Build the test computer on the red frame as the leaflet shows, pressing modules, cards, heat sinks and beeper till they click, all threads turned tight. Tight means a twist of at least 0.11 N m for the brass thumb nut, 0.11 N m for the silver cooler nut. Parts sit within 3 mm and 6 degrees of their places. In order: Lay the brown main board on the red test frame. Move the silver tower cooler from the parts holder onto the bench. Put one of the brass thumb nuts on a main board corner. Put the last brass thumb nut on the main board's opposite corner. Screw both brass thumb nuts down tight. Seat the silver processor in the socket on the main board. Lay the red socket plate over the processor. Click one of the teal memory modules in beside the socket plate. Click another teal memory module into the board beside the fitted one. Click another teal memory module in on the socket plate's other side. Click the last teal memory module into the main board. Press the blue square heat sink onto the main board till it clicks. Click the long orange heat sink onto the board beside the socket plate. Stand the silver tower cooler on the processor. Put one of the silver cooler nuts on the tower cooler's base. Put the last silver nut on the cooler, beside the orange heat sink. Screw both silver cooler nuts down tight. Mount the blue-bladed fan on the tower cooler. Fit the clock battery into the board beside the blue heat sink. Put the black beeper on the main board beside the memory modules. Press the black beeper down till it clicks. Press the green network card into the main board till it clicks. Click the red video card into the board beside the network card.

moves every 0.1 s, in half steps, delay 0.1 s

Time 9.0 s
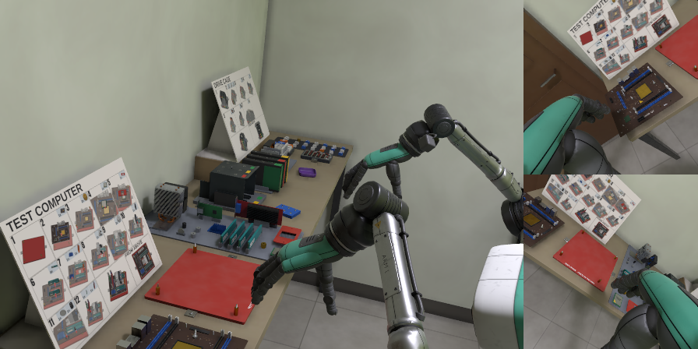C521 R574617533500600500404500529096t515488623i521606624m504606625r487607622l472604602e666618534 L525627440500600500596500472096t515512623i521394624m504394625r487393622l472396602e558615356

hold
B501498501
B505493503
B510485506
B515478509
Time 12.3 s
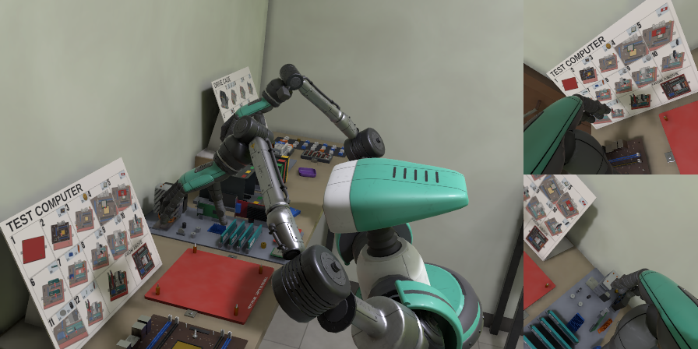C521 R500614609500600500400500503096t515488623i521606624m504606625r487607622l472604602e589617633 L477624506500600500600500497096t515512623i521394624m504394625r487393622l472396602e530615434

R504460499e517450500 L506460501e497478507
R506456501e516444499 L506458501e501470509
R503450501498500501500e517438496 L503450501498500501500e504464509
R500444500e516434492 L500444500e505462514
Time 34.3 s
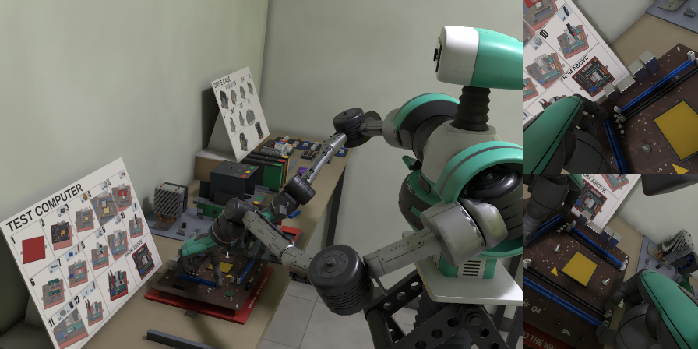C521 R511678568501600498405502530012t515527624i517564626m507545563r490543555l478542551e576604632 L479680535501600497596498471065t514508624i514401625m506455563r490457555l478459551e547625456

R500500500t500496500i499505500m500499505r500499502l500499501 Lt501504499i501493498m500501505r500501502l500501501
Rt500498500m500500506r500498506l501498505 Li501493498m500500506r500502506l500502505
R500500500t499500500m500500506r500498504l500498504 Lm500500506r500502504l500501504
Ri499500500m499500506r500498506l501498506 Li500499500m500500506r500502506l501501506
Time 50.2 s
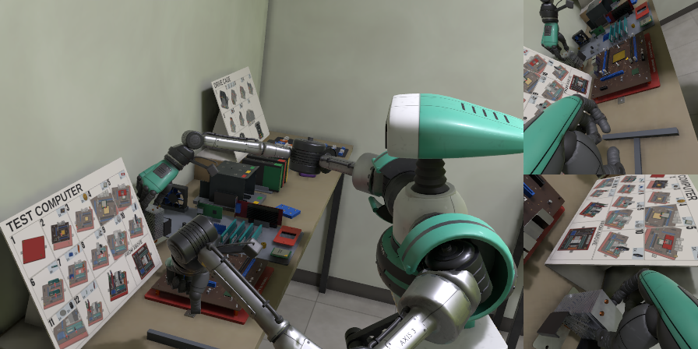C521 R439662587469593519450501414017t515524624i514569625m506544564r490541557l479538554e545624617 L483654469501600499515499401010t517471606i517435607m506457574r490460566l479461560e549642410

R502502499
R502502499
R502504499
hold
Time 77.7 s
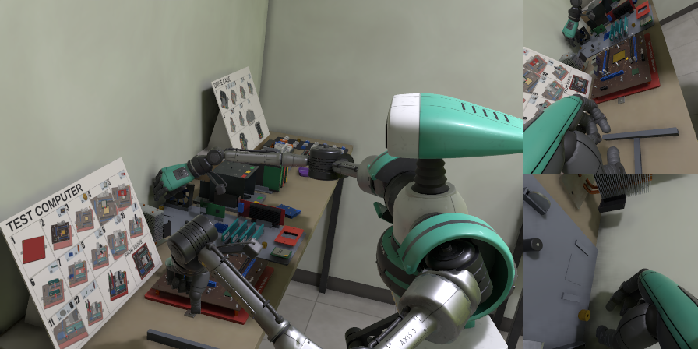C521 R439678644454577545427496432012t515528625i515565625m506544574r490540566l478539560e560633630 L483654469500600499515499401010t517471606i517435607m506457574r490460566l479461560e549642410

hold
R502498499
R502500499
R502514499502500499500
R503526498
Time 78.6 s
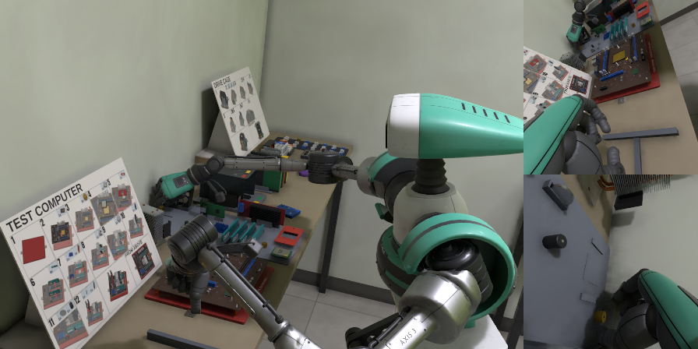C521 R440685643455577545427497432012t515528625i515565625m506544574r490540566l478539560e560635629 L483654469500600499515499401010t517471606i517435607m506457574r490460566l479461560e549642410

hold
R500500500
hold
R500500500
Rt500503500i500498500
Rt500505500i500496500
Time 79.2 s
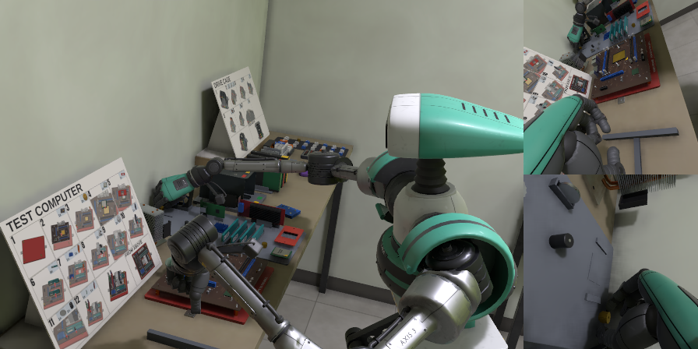C521 R440686643455577545427497432011t515528625i516565625m506544574r490540566l478539560e560635629 L483654469500600499515499401010t517471606i517435607m506457574r490460566l479461560e549642410

Rt500505500
Rt500505500i500496500
Rt499505500i500496500
Rt500501500i500499500
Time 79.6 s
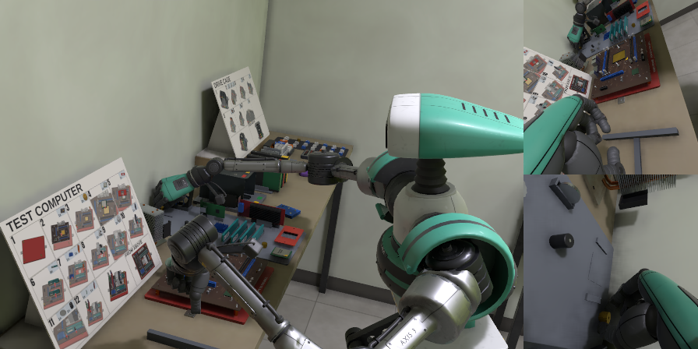C521 R440686643455577545427497432005t515533625i516561626m506544574r490540566l478539560e560635629 L483654469500600499515499401010t517471606i517435607m506457574r490460566l479461560e549642410

Rt500504498i500496498m501500499l501500499
Rt501509497i501492497m501500497r500500497l501500497
R500498500i501491497
R502492499i501492498m500500497r500500497l501500497
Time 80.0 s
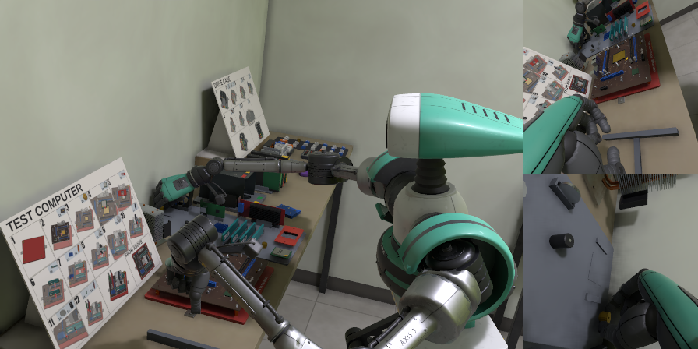C521 R440686643455577545427497432003t515534624i516560625m507544572r490540563l479539557e560635629 L483654469500600499515499401010t517471606i517435607m506457574r490460566l479461560e549642410

R502484499m500500497r500500497l501500497
R500476500m500500497
R500474500m500500497r500500497l500500498
R500482500m500500497r500500497l500500498
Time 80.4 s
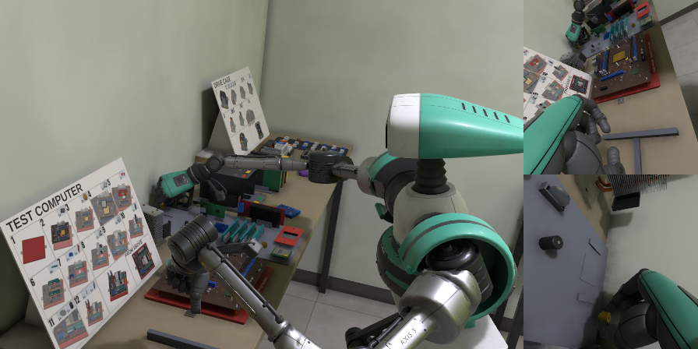C521 R440682643455577545427497432003t515534624i516560625m507544569r491540560l479539555e560634629 L483654469500600499515499401010t517471606i517435607m506457574r490460566l479461560e549642410

hold
R500498500m500500497r499501498l500501498
hold
R502496499m500500497r500501498
R504484492
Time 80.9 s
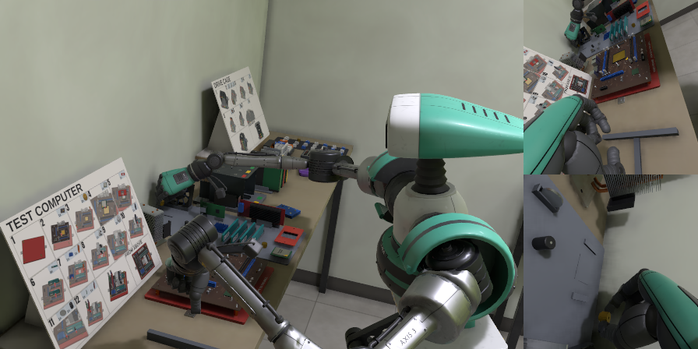C521 R440681643455577545427497432003t515534624i516560625m507544564r490541557l479540552e560634629 L483654469500600499515499401010t517471606i517435607m506457574r490460566l479461560e549642410

R509466484m500501498r500501499l500501499
R515444475
R518426466
R519414460r499502499
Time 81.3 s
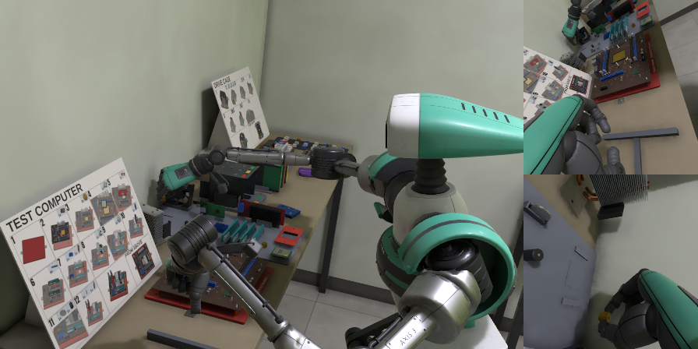C521 R442672639455577545427497432004t515534624i516560625m507545563r490542556l478541551e564630633 L483654469501600499515499401010t517471606i517435607m506457574r490460566l479461560e549642410

R522410458e517466515
R522414461
R518424466
R514442474
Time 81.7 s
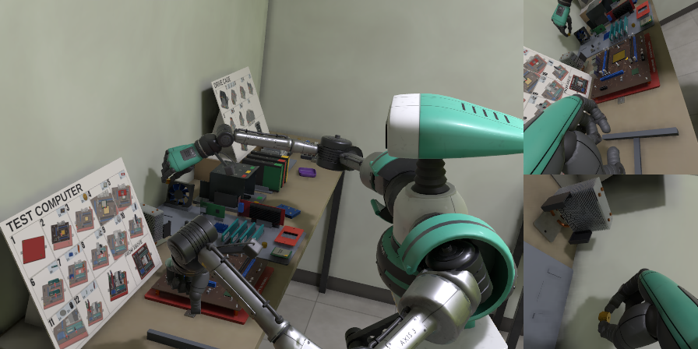C521 R446653631454577545427497432004t515534624i516560625m507545563r490543556l478541551e567624635 L483654469501600499515499401010t517471606i517435607m506457574r490460566l479461560e548642410

R509458482
R505478489
hold
hold
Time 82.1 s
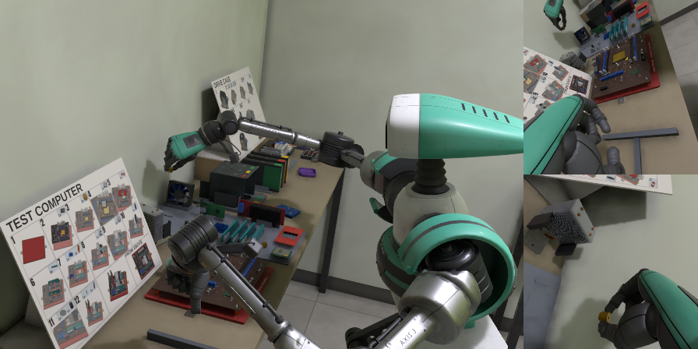C521 R448646627455577545427497432004t515534624i516560625m507545563r490543556l478541551e567622635 L483654469500600499515499401010t517471606i517435607m506457574r490460566l479461560e548642410

hold
R500502500 L500500500
hold
Re502486499 L500502500e506490501
R500500500e503478498 Le510484500
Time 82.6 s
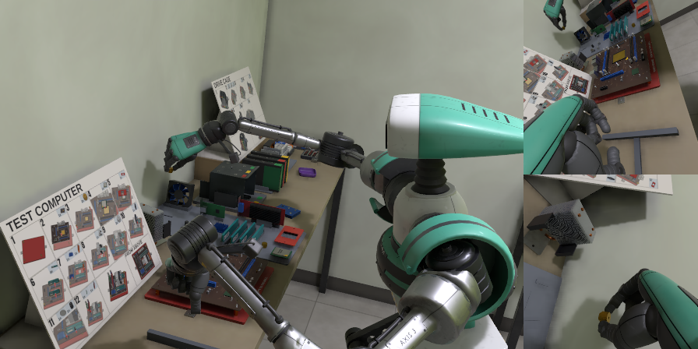C521 R448646627455577545427497432004t515534624i516560625m507545563r490543556l478541551e567622635 L483655469501600499515499401010t517471606i517435607m506457574r490460566l479461560e549641410

Re504476495 Le513478501
Re504478495 Le514478503
Re504472495 Le514474503
R500504500e503470493 Le515472504
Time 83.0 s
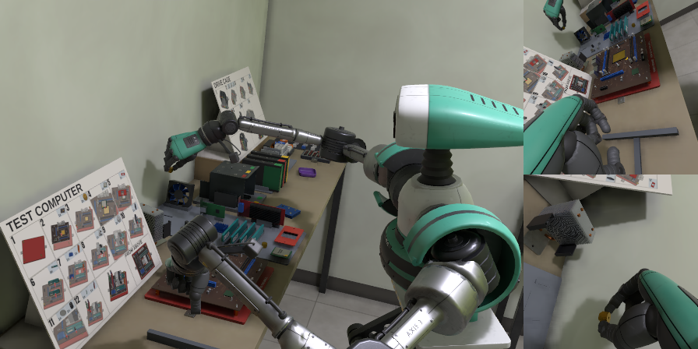C521 R448646627455577545427497432004t515534624i516560625m507545563r490543556l478541551e568616634 L483654469501600499514499401010t517471606i517435607m506457574r490460566l479461560e552636411

Re503470493 Le515470504
R500500500e502466492 Le515468504
Re502468492 Le515470504
Re502468492 Le513468505
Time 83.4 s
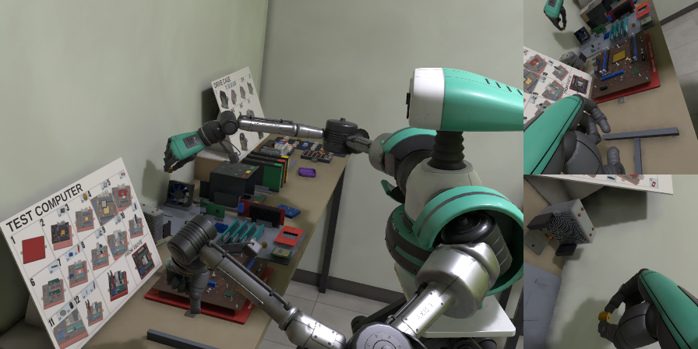C521 R448646627455577545427497432004t515534624i516560625m507545563r490543556l478541551e569609633 L483655469501600499514499401010t517471606i517435607m506457574r490460566l479461560e555629412

Re500470490 Le513468505
R500500500e500468490 Le512468507
Re499468491 L501500502e512468507
R500498500e499472491 Le510472508
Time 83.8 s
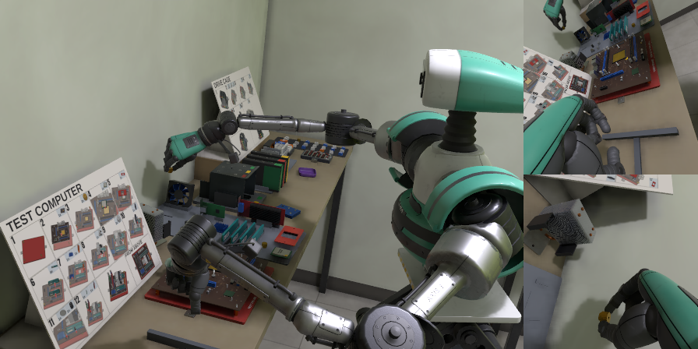C521 R448646627455577545427497432004t515534624i516560625m507545563r490543556l478541551e569602630 L483654469501600499514499401010t517471606i517435607m506457574r490460566l479461560e557622413

Re499478491 Le509476506
Re500482493 Le506478505
R502498499e499484496 L500498500e505482504
Re499488496 Le504488502
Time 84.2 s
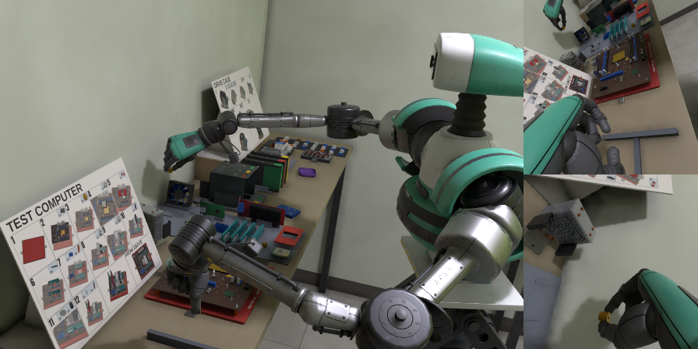C521 R448646627455577545427497432004t515534624i516560625m507545563r490543556l478541551e569598629 L483655469501600499514499401010t517471606i517435607m506457574r490460566l479461560e559617415

R500498500
hold
hold
hold
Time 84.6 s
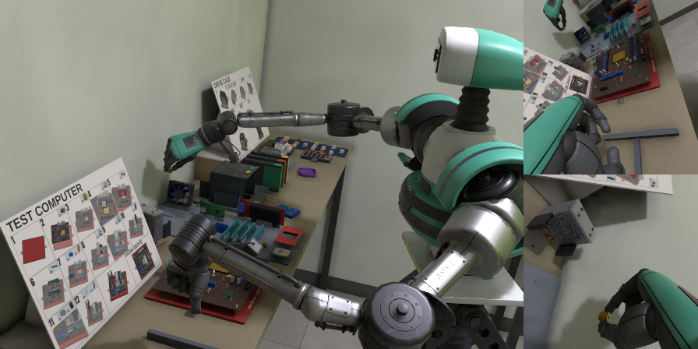C521 R448646627455577545427497432004t515534624i516560625m507545563r490543556l478541551e569597629 L483655469500600499514499401010t517471606i517435607m506457574r490460566l479461560e559617415

hold
hold
R509500484
R518506466
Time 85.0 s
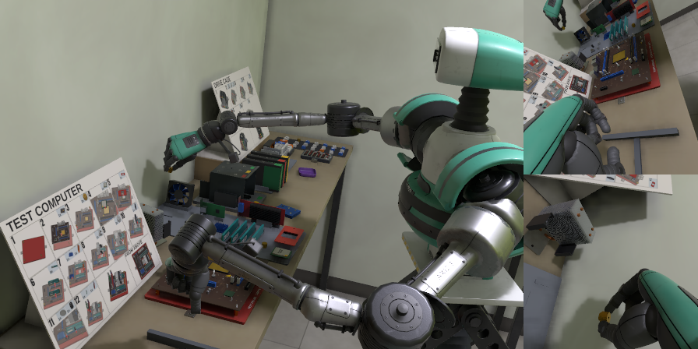C521 R449646625455577545427497432004t515534624i516560625m507545563r490543556l478541551e569597629 L483654469500600499514499401010t517471606i517435607m506457574r490460566l479461560e559617415

R529512444
R540516424
R549520409
R552522399
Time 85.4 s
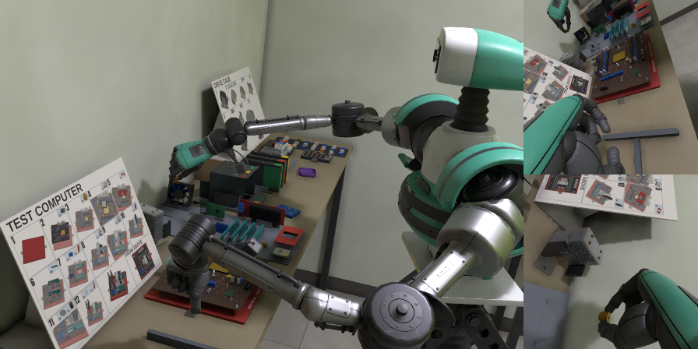C521 R456650611454577545427497432004t515534624i516560625m507545563r490543556l478541551e574598632 L483654469500600499514499401010t517471606i517435607m506457574r490460566l479461560e559617415

R552524395
R552522395e499514496
R553522393e494514492
R553522393
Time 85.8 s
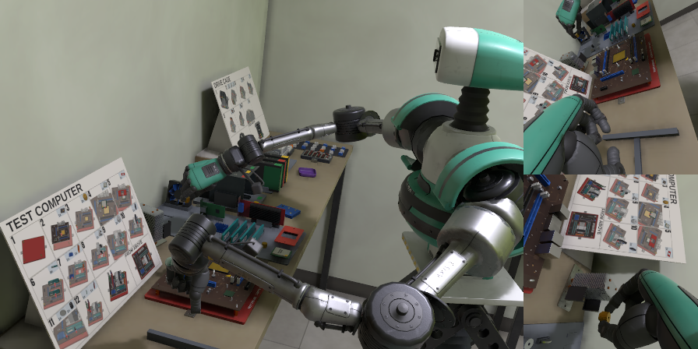C521 R467655588454577545427497432004t515534624i516560625m507545563r490543556l478541551e574602631 L483654469500600499514499401010t517471606i517435607m506457574r490460566l479461560e559617415

R554526395
R553524396
R553522396
R553522396
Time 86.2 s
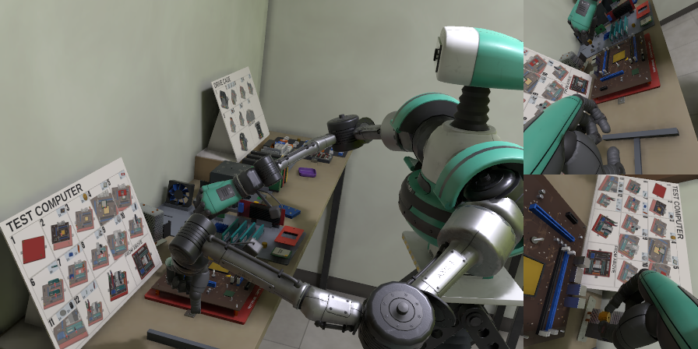C521 R479660565454577545427496432004t515534624i516560625m507545563r490543556l478541551e570609626 L483654469500600499514499401010t517471606i517435607m506457574r490460566l479461560e559617415

R554524395e467534455
R553524393e464534447
R553522393e464540440
R554524395e468544432
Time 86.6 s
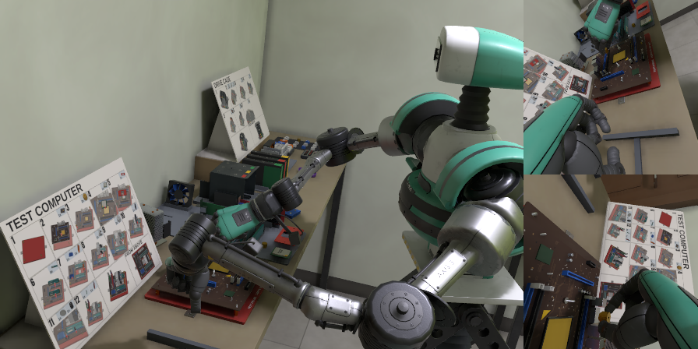C521 R490665542454577545427497432004t515534624i516560625m507545563r490543556l478541551e563617615 L483654469500600499514499401010t517471606i517435607m506457574r490460566l479461560e559616415

R553524396e471544425
R551522397e475540420
R546524408e481536426
R539522425
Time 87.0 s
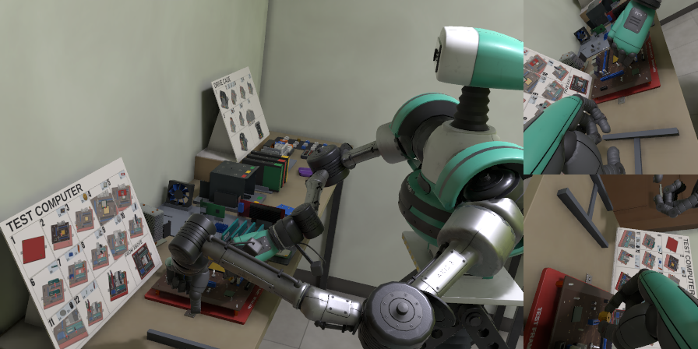C521 R501670520454577545427497432004t515534624i516560625m507545563r490543556l478541551e557626598 L483654469500600499514499401010t517471606i517435607m506457574r490460566l479461560e559617415

R526526453
R513526477
R504516492500498500500
R502508499
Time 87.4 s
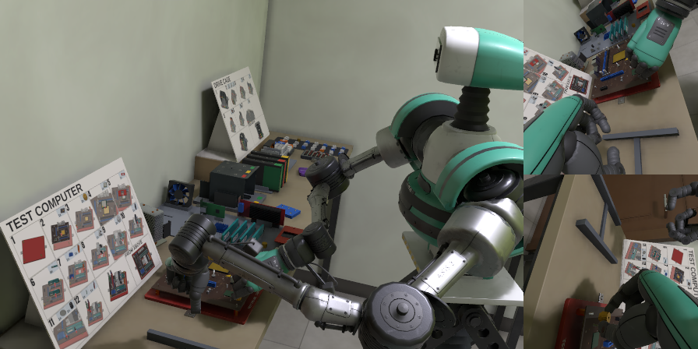C521 R505675513454576545427497432004t515534624i516560625m507545563r490543556l478541551e557630592 L483654469500600499514499401010t517471606i517435607m506457574r490460566l479461560e559617415

hold
hold
hold
R499500498
R496504498
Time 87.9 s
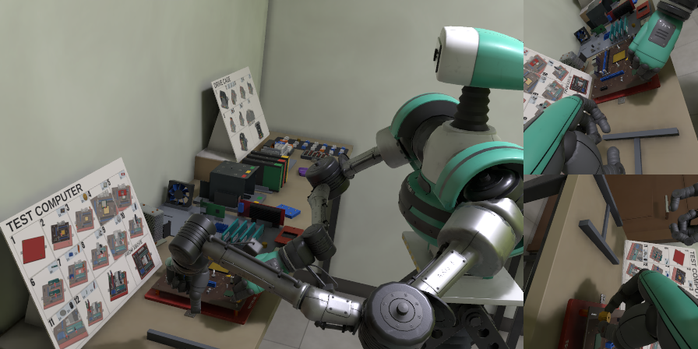C521 R505676513454577545427497431004t515534624i516560625m507545563r490543556l478541551e557630592 L483654469500600499514499401010t517471606i517435607m506457574r490460566l479461560e559617415

R498506497
R499506498
R500508500501502502500
R501508502
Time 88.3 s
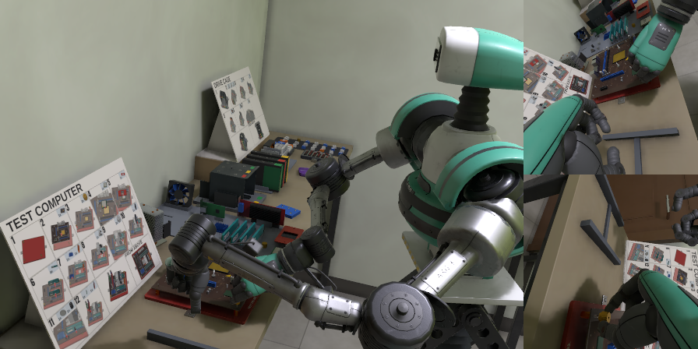C521 R504677513454576546427497432004t515534624i516560625m507545563r490543556l478541551e558630591 L483654469500600499514499401010t517471606i517435607m506457574r490460566l479461560e559617415

R502508499500500500500
R500506500
hold
Rt502508497
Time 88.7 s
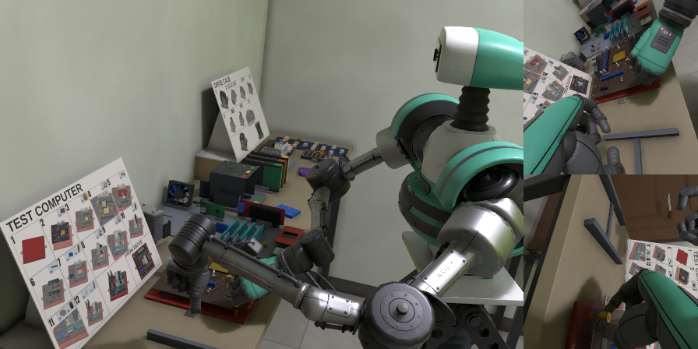C521 R504679513454576546427497432004t515534624i516560625m507545563r490543556l478541551e558631591 L483654469500600499514499401010t517471606i517435607m506457574r490460566l479461560e559617415

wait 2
Rt501504499i501496499
Rt500500501i500500501
Rt500499500i500501500
Rt500499500i500501500
Rt500498500i500502499
R500500500t500497500i500503500
Rt500497500
Rt500497500m500500502r500499502l501498502
